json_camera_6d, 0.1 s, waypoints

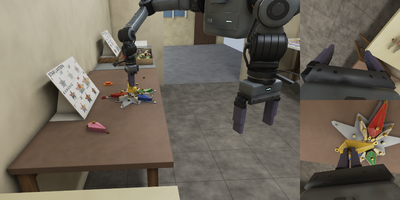R -111 -96 1321, 4 92 39, -38 -35 86, 12. L 282 64 594, 3 92 39, -93 17 -32, 94. Base. Camera 545, -4 -92 -39
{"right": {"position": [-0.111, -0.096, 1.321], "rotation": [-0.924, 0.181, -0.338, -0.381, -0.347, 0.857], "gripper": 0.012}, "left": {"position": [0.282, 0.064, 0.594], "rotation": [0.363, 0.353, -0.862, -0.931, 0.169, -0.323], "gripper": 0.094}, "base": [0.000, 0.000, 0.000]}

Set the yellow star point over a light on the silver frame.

{"right": {"position": [-0.128, -0.129, 1.397], "rotation": [-0.931, 0.175, -0.321, -0.364, -0.356, 0.861], "gripper": 0.000}, "left": {"position": [0.282, 0.064, 0.593], "rotation": [0.367, 0.356, -0.860, -0.930, 0.171, -0.326], "gripper": 0.094}, "base": [0.000, 0.000, 0.000]}
